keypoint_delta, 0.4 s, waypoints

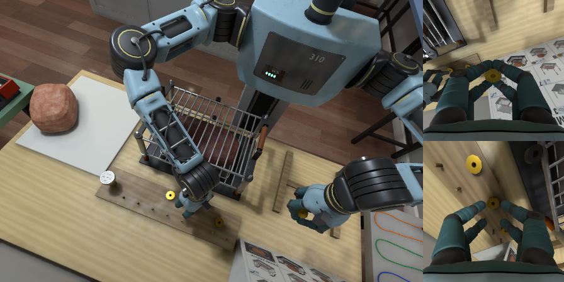R 32 661 148, 0 100 0, 76 0 65, 24, tips 19 -20 132, 19 20 131, -19 20 131, -19 -20 131. L 285 492 95, 1 100 0, 77 -1 -64, 0, tips 19 5 130, 19 -8 130, -19 -8 130, -19 6 130. Base. Camera 744, 11 87 49, 99 -13 0

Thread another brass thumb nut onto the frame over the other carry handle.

R500553498504499503497499498t500503500i500497500m500498500r500503500 L500500500503500497496500502t499494498i500511495m500510495r500490495 B500500500
